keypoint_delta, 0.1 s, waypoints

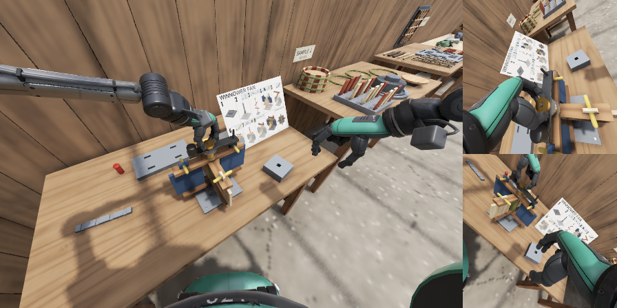R 261 300 274, -1 100 0, -69 0 73, 50, tips 15 14 124, 24 79 125, 6 79 125, -10 40 66, -22 39 59. L -72 332 359, 0 100 0, -54 0 -84, 25, tips 15 -26 124, 25 -67 125, 7 -66 124, -10 -40 59, -21 -40 54. Base. Head -3 41. Camera 591, 0 73 69, 100 -1 0

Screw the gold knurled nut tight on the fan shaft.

R500500499498501505504500499i500500500m500500500r500500500l500500500 L500500501505501515498501484t503472489i497518494m499512495r500499497l500499498 B500500500
